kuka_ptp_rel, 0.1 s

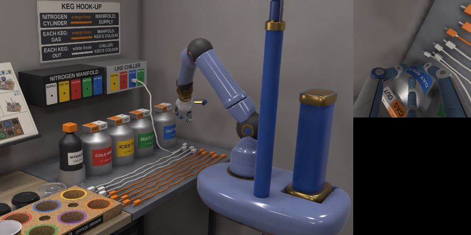R joints -9 37 -44 103 5 16 -118, 562 -321 169, 32 -54 -78, 6 83 -55, 25, tips 0 -20 146, 17 10 147, -18 10 146. Torso joints 582. Base. Camera -568 1346 702, 56 -79 -26, -81 -58 2

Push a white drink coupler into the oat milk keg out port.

PTP_REL {A1 -0.09, A2 2.56, A3 0.14, A4 -0.78, A5 -2.17, A6 -0.33, A7 -1.45}
GRIP(25.3)
